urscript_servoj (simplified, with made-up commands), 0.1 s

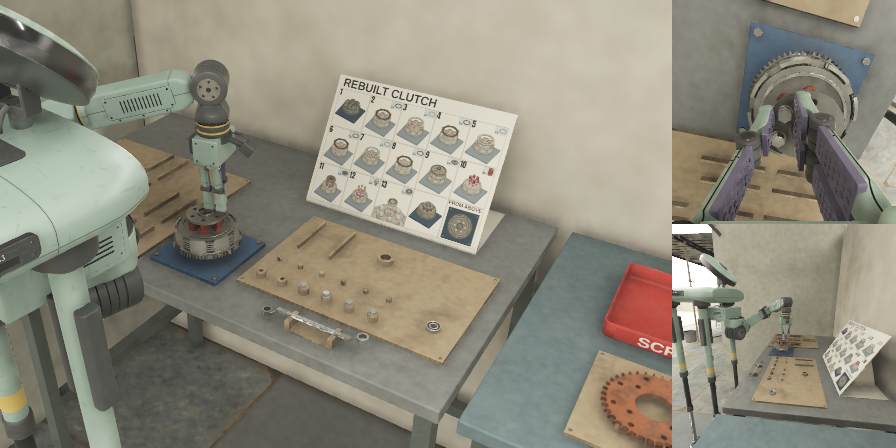R joints -79 106 63 121 62 103 21, 575 86 115, 0 0 -100, -94 -34 0, 17. Torso joints 585. Base. Camera -301 -855 856, 68 50 -53, 61 -79 3
servoj([-1.3707, 1.8563, 1.1048, 2.1033, 1.0803, 1.7993, 0.3648])
rq_move(218)
set_torso([0.585])
set_base([0.000, 0.000, 0.0000])

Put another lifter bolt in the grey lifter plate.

servoj([-1.3711, 1.8573, 1.1042, 2.1026, 1.0792, 1.7993, 0.3631])
rq_move(203)
set_base([0.000, 0.000, -0.0001])
